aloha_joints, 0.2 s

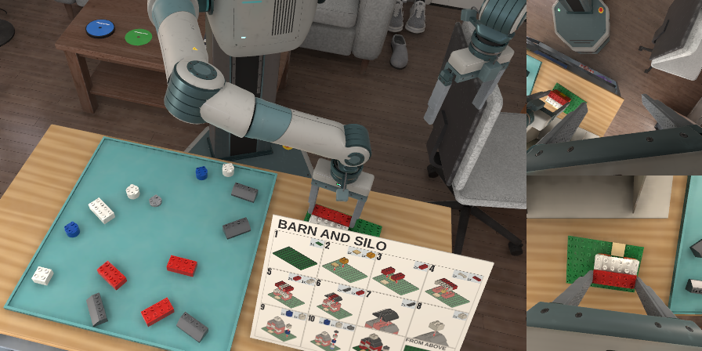R joints 98 6 -110 84 -80 72 111, 618 48 50, 0 1 -100, -59 -81 0, 95. L joints 114 55 -93 106 108 -102 62, 549 330 288, 0 0 -100, -15 99 0, 128. Torso joints 615. Base. Camera 1213 -349 1064, -58 20 -79, 26 96 6
[1.992, 0.955, -1.629, 1.853, 1.881, -1.776, 1.074, 1.00, 1.710, 0.112, -1.919, 1.467, -1.393, 1.250, 1.929, 0.74, 0.615, 0.000, 0.000, 0.000]

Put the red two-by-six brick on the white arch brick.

[1.992, 0.955, -1.629, 1.853, 1.881, -1.776, 1.074, 1.00, 1.707, 0.112, -1.922, 1.468, -1.397, 1.247, 1.932, 0.66, 0.616, 0.000, 0.000, 0.000]
